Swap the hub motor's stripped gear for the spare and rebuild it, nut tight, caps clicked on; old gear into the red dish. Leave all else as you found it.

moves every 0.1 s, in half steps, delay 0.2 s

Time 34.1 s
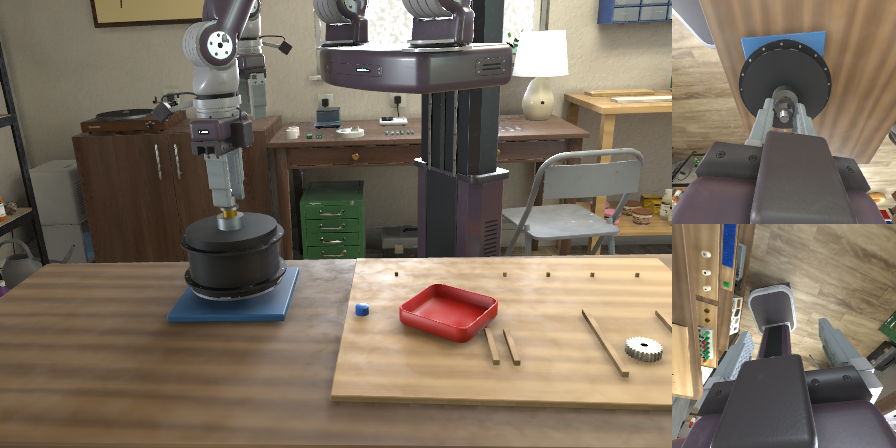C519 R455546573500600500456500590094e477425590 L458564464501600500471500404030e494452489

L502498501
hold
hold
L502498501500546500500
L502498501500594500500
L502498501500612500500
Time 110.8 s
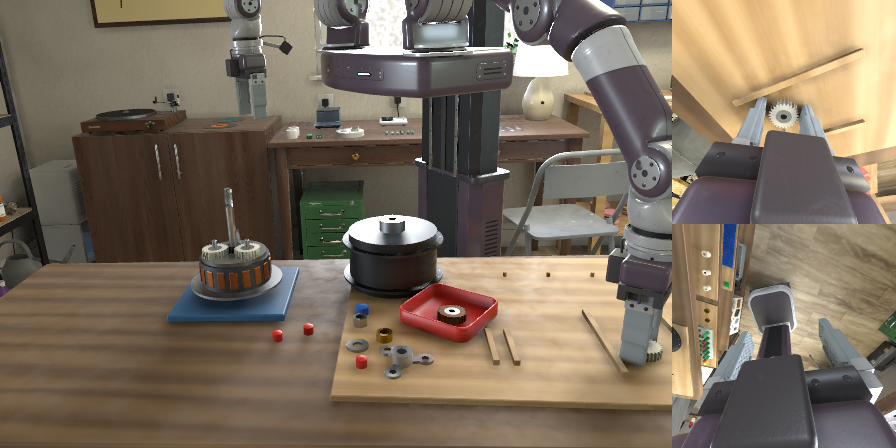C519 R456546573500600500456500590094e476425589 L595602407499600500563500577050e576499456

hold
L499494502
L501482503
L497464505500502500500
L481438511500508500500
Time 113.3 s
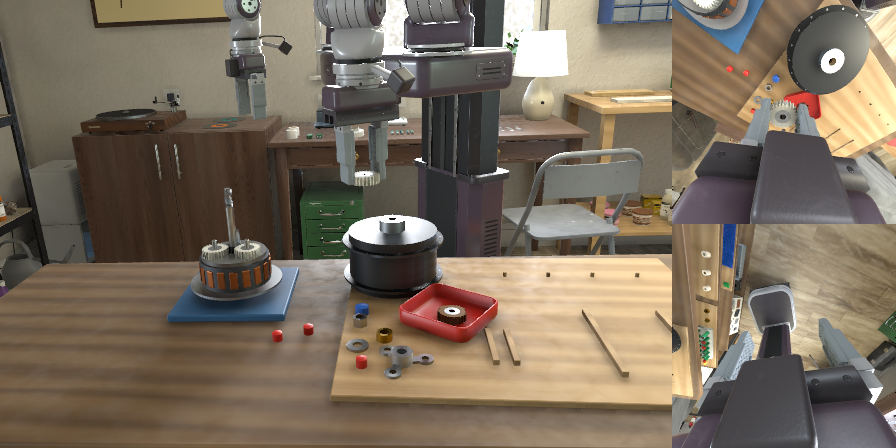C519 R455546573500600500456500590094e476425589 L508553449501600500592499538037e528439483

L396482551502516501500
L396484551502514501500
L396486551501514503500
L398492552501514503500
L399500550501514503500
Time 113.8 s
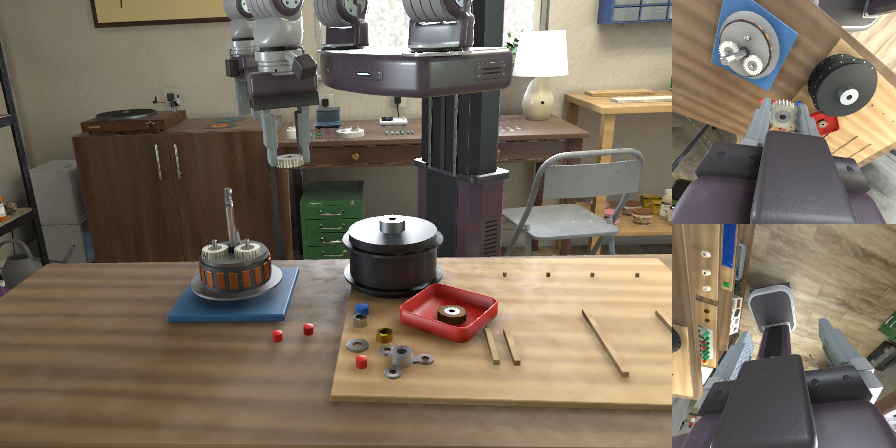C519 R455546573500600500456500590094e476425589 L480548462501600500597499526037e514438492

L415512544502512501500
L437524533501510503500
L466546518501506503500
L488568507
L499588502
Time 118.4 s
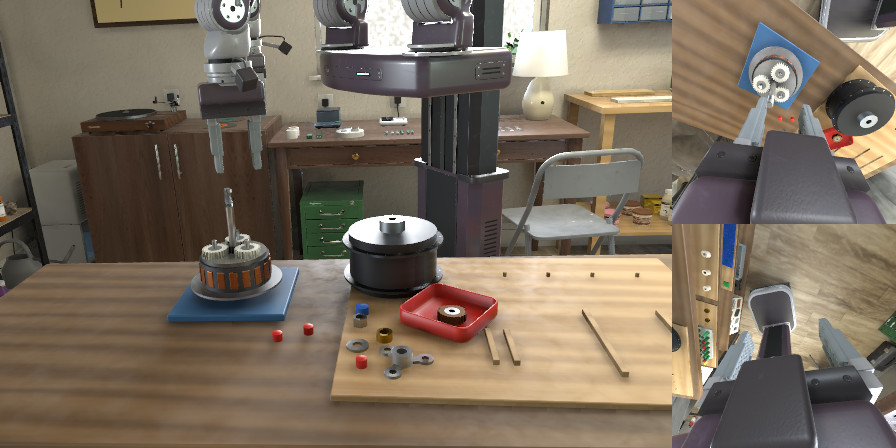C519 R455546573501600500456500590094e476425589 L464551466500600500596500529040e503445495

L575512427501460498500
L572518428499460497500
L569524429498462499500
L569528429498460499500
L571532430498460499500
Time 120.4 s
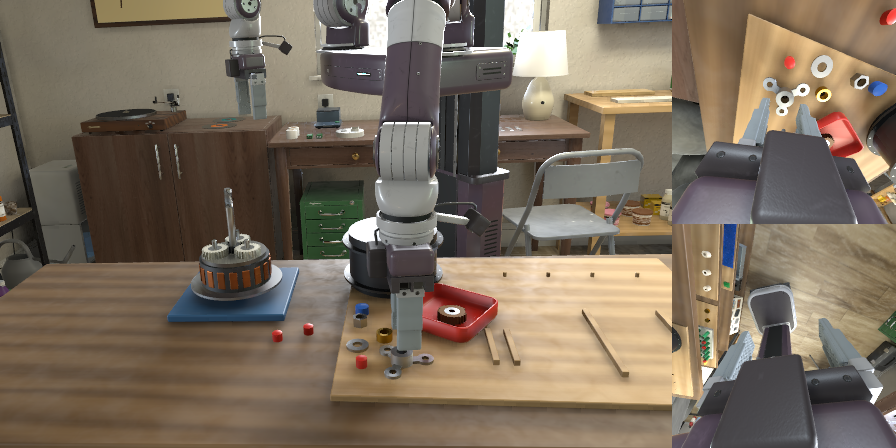C519 R455546573500600500456500590094e476425589 L521594406500600500496500600040e532487454

hold
L501514503
L501526503
L501528503
L501518503
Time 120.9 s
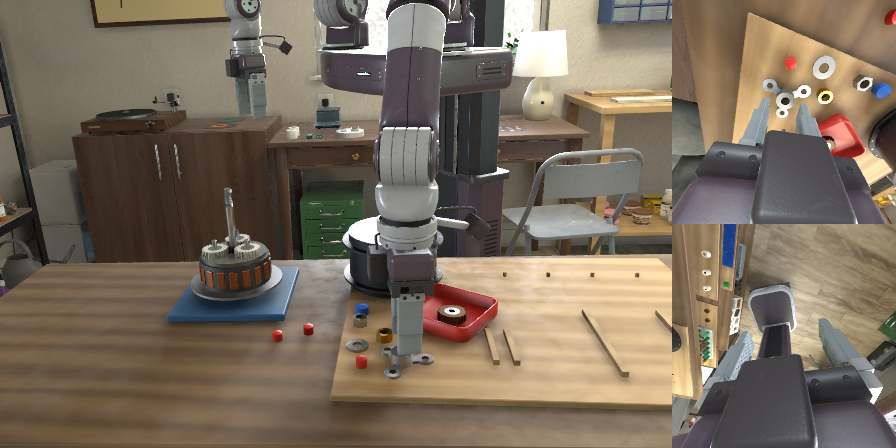C519 R456546573500600500456500590094e476425589 L521596407500600500496500600040e532488454

L501508503
hold
hold
L501498503500498500460
hold
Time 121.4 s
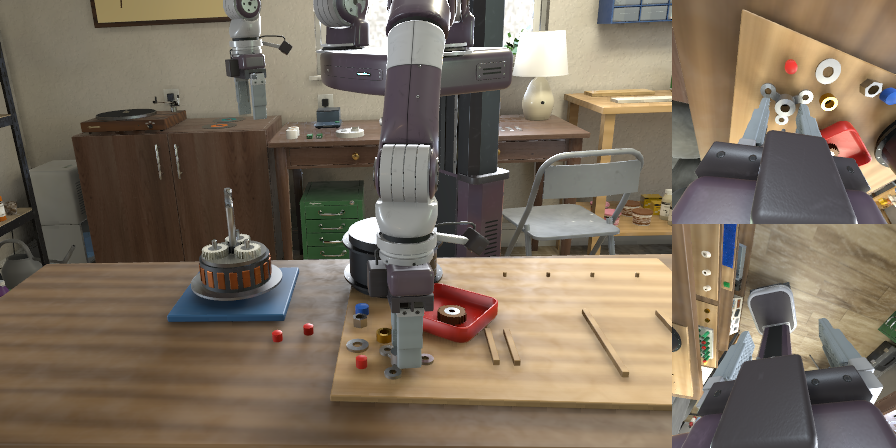C519 R456546573500600500456500590094e476425589 L521600406500600500496500600040e532493454

L501498503500500500500
hold
L501494503
L501482503500498500500
L501466503500492500500
L493442510500482500500
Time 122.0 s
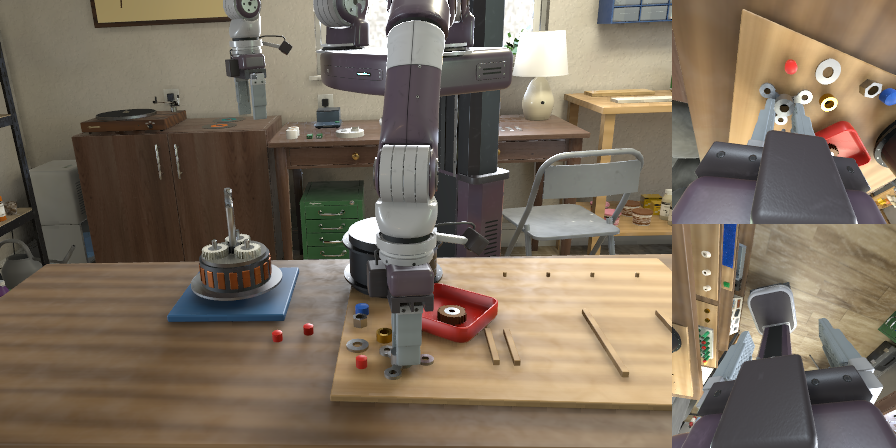C519 R456546573500600500456500590094e476425589 L521600406500600500496500600027e532493454

L483422518500472500500
L471414529500464500500
L462418539503462499500
L454426547503462499500
L448432552503462499500
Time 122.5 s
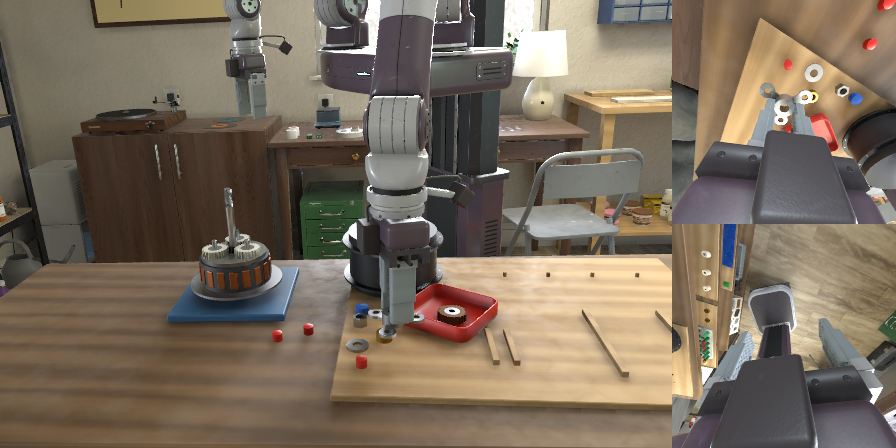C519 R456546573500600500456500590094e476425589 L517585409499600499476501597027e530477457

L445436557502462501500
L442442558502462501500
L439446558503462499500
L437450562503462499500
L436454563502462501500
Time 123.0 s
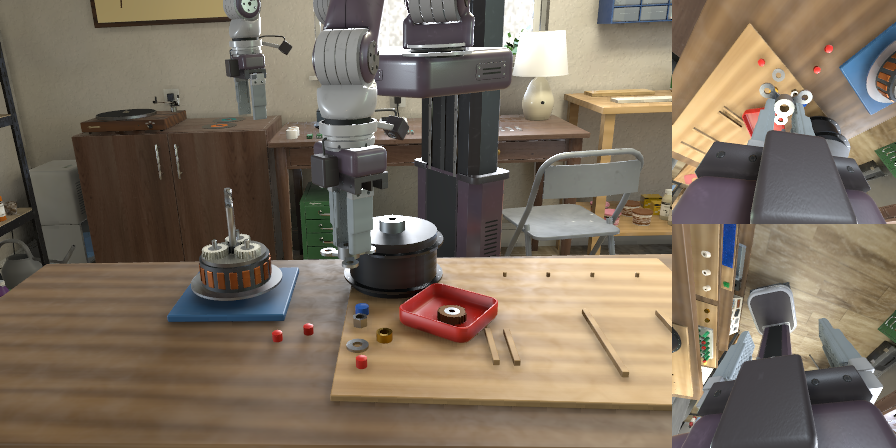C519 R455546573500600500456500590094e476425589 L503567422500600499444501583027e523459466

L436458563502462501500
L435462565502462501500
L434466566500462500500
L432468565500462500500
L431470564502462501500
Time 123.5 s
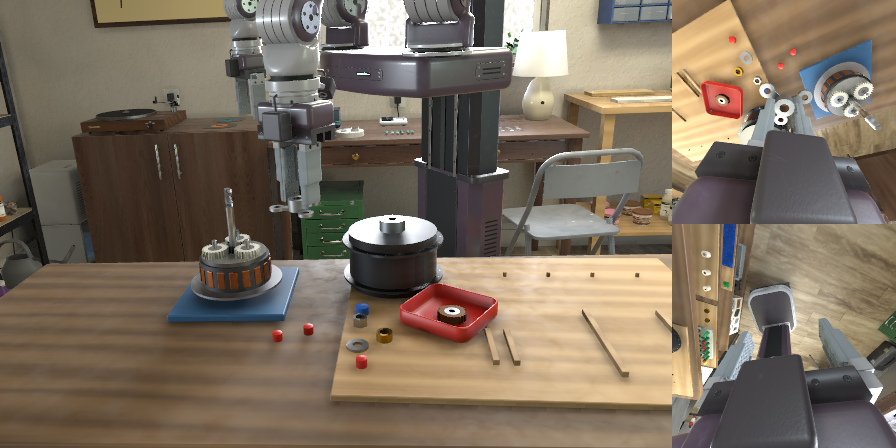C519 R455546573500600500456500590094e476425589 L486556438500600499419500559027e514448478

L431476567502462501500
L432484570502462501500
L433494568502464501500
L437504562502466501500
L455514542500474500500
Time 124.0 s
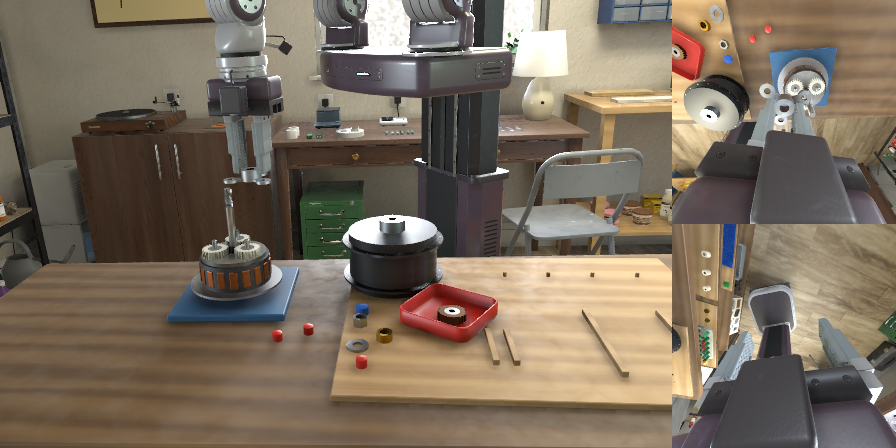C519 R455546573500600500456500590094e476425589 L468550455500600499404500527027e506444489

L476518522500482500500
L492512512
L499504504
hold
hold
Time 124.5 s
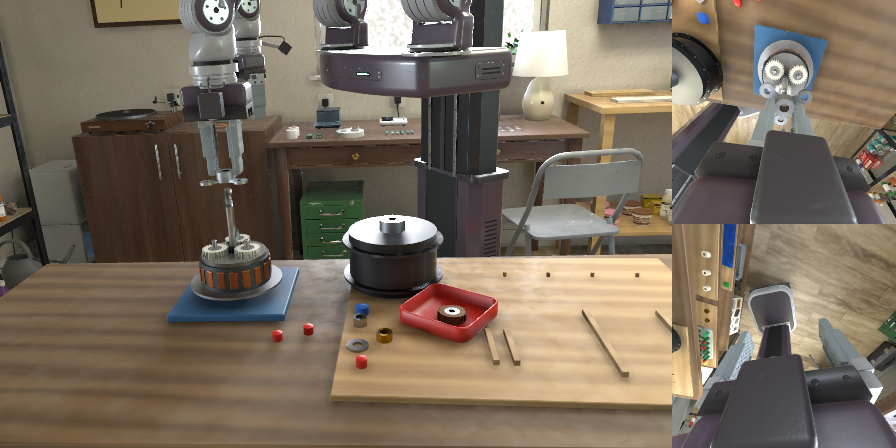C519 R455546573500600500456500590094e476425589 L458553465501600499400501507027e499447493

L501504503
L501510503500498500500
L501512503
L502514501
L502522501
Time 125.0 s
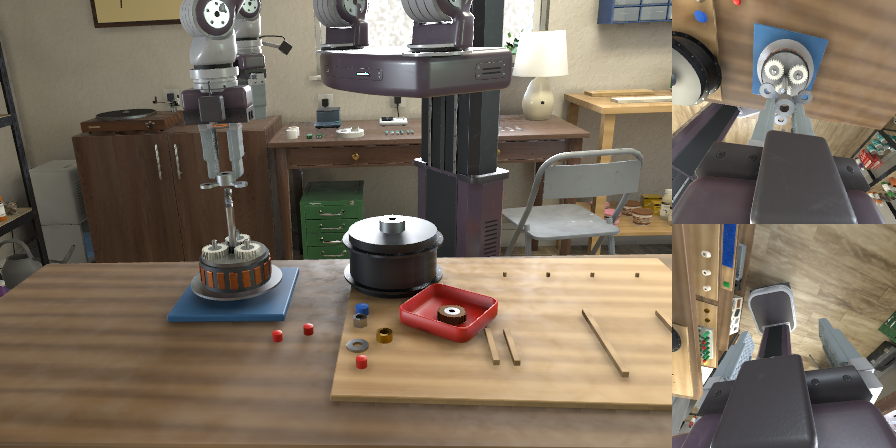C519 R455546573500600500456500590094e476425589 L458554465501600499400501506027e499448493

L502532501
L502536501
L502534501
L502520501
hold
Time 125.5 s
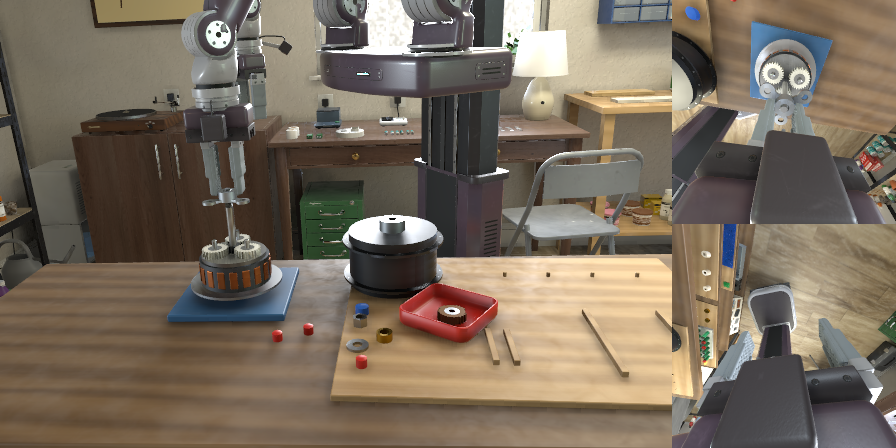C519 R455546573500600500456500590094e476425589 L458562465501600500400501506027e497453492

hold
hold
L502518501
L502538501
L502548501
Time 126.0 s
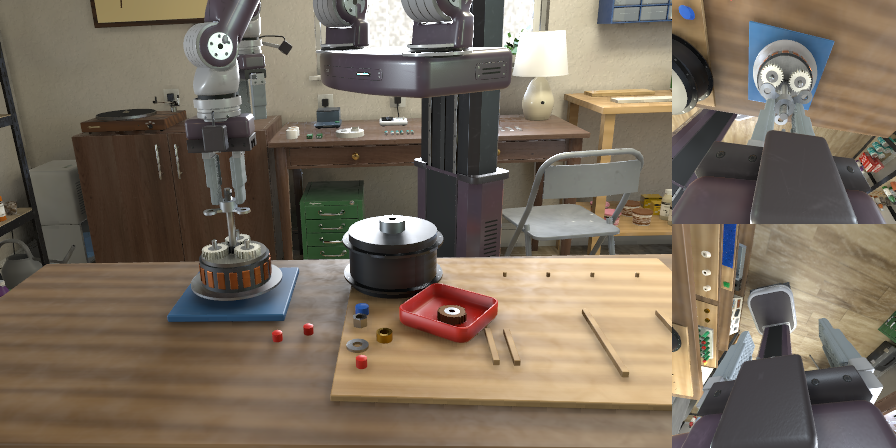C519 R455546573500600500456500590094e476425589 L458565465500600499400500506027e496455491

L502544501499502502500
L502530501
L502516501
L502512501
L502514501
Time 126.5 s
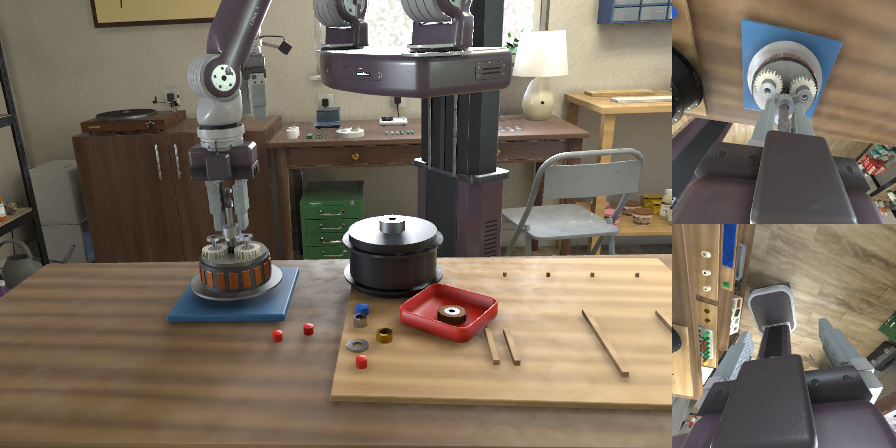C519 R455546573500600500456500590094e476425589 L458576465500600499400500507027e493463489

L502512501
L502510501
hold
hold
hold
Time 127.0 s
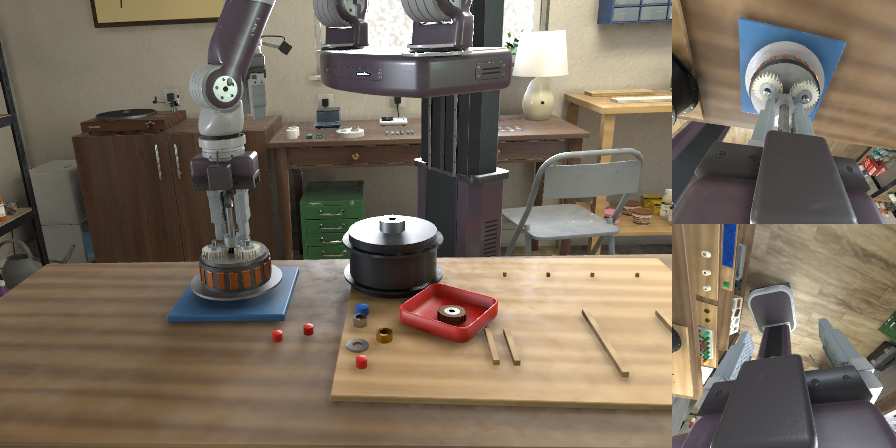C519 R455546573500600500456500590094e476425589 L458579465500600499400500507027e493466489

L502500501500500500513
hold
hold
hold
L501488503
Re497500498 L501472503e510486507
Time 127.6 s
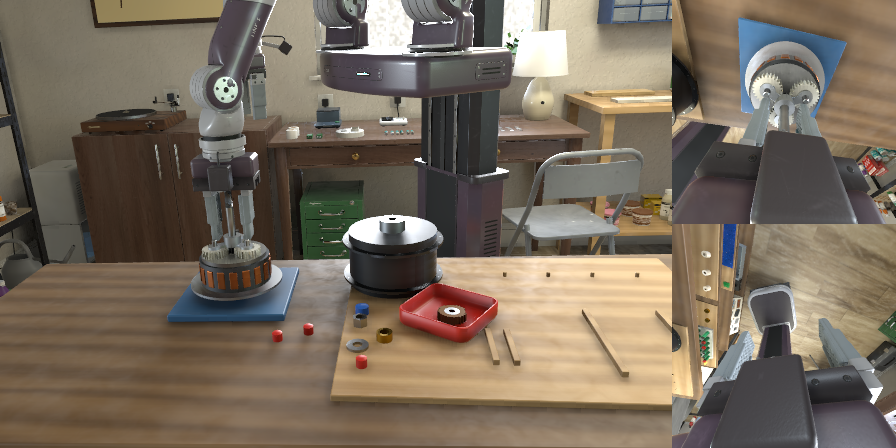C519 R455546573500600500456500590094e476425589 L458579465500600499400500507040e493466489

L502448501
L503418502
L502400501
L502400501
L510416492
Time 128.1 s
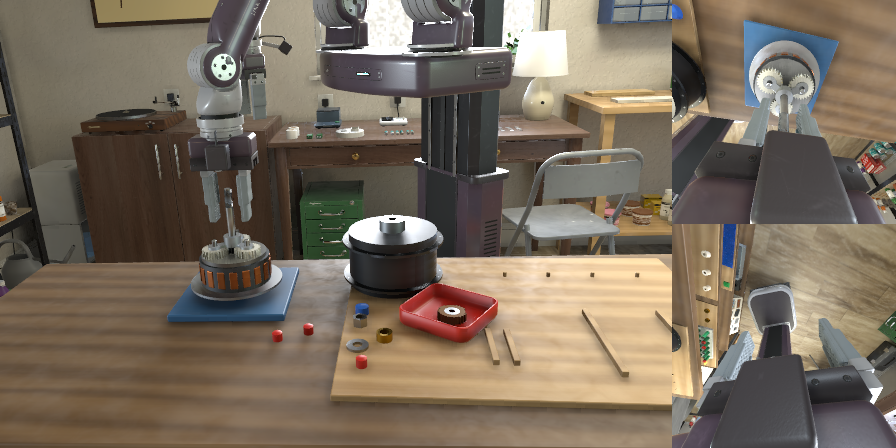C519 R455546573501600500456500590094e476425589 L458569465500600499400500507040e496459491

L521440476
L541468453501500498488
L561492430
L570508417
L574520415
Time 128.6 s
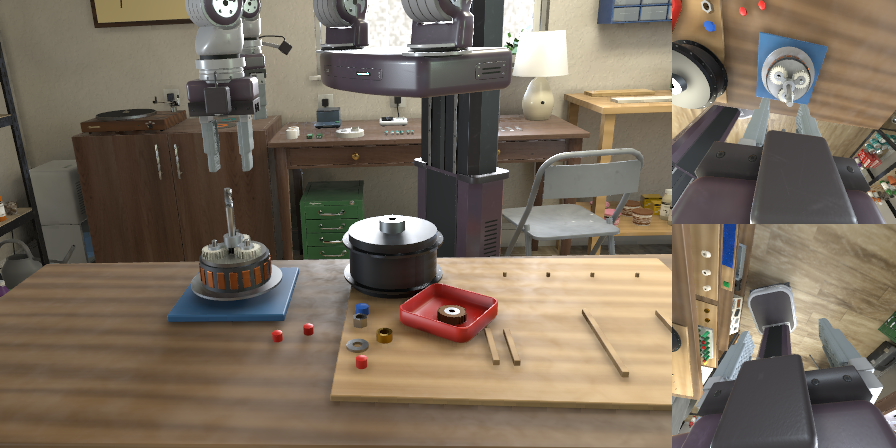C519 R455546573501600500456500590094e476425589 L462550460500600499400500507029e503446491

L573528416
L572536418
L571542420
L568548420
L567554422
